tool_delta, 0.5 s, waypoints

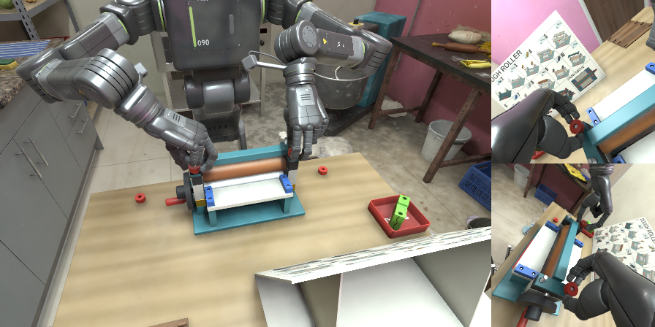R -116 370 439, 0 100 0, 100 0 6, 22, tips 16 32 124, 24 68 125, 6 69 125, -9 41 58, -22 41 53. L 104 370 485, 0 100 0, -16 0 99, 24, tips 16 -28 124, 23 -67 125, 6 -66 125, -9 -40 59, -22 -39 54. Base. Camera 1429, -1 64 76, 100 1 0

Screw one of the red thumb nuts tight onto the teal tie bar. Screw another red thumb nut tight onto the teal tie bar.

R500501499499501502495t500503499i499496500m501496499r499499507l501499506 L500500500499499501480t501481494i499508498m500509497r500499502l502501502 B500500500
